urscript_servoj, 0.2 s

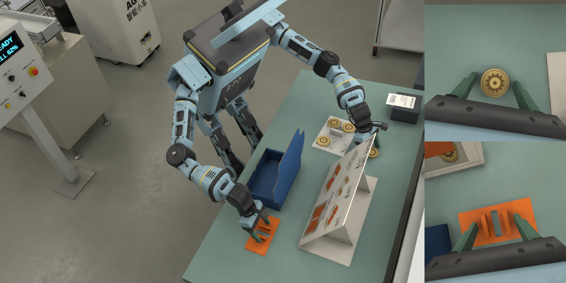R joints 77 51 -46 69 -112 70 -11, 633 -457 25, 37 11 -92, 32 -95 1, 77. L joints 96 11 -73 46 -127 68 38, 725 143 15, 38 2 -92, 3 -100 0, 79. Torso joints 425. Base. Camera 1233 -979 1423, -57 37 -73, 68 72 -16
servoj([1.3420, 0.8932, -0.8093, 1.2018, -1.9537, 1.2301, -0.1993]) # right
rq_move(76) # right
servoj([1.6681, 0.1878, -1.2693, 0.8108, -2.2125, 1.1946, 0.6666]) # left
rq_move(73) # left
set_torso([0.425])
set_base([0.000, 0.000, 0.0000])

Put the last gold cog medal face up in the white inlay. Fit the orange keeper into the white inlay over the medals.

servoj([1.3419, 0.8944, -0.8091, 1.2045, -1.9539, 1.2306, -0.1977]) # right
rq_move(169) # right
servoj([1.6654, 0.1932, -1.2701, 0.8224, -2.2146, 1.1962, 0.6725]) # left
rq_move(165) # left
